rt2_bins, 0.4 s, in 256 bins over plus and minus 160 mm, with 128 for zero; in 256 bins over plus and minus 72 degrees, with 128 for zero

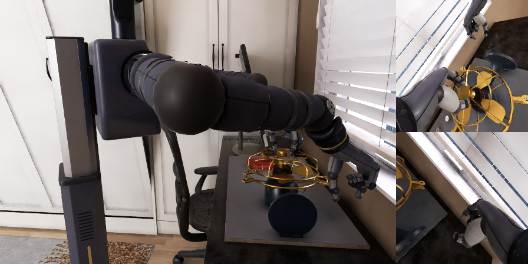R 430 -543 166, 1 -1 -100, 97 -26 1, 25, tips 15 19 124, 15 74 125, 7 44 74, -10 40 66, -21 39 60. L 467 -286 198, -1 1 -100, -49 87 1, 32, tips 15 -25 124, 23 -71 125, 7 -73 126, -10 -42 56, -22 -42 51. Base. Camera -117 -932 454, 41 89 -23, 91 -42 -2

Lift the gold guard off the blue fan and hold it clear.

0 128 128 128 128 128 128 190 128 128 128 128 128 128 128 128 128 128 128 128 128 128 128 130 128 151 128 128 129 209 128 130 130 129 127 129 129 127 129 128 128 128 128 128 128 128 128 128
